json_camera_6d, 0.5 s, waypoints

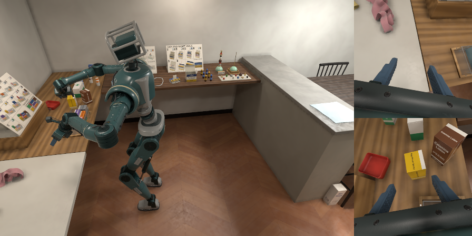R -867 -171 1649, -23 28 93, 94 -18 29, 78. L -671 119 1173, -63 56 53, 18 -57 80, 66. Base. Camera 1776, 1 -81 -58
{"right": {"position": [-0.867, -0.171, 1.649], "rotation": [-0.247, -0.944, 0.220, 0.941, -0.180, 0.286], "gripper": 0.078}, "left": {"position": [-0.671, 0.119, 1.173], "rotation": [-0.752, -0.605, -0.260, 0.177, -0.567, 0.804], "gripper": 0.066}, "base": [0.000, 0.000, 0.000]}

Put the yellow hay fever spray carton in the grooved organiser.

{"right": {"position": [-0.879, -0.189, 1.713], "rotation": [-0.236, -0.944, 0.232, 0.949, -0.172, 0.266], "gripper": 0.078}, "left": {"position": [-0.671, 0.119, 1.173], "rotation": [-0.753, -0.605, -0.260, 0.177, -0.567, 0.805], "gripper": 0.066}, "base": [0.000, 0.000, 0.000]}
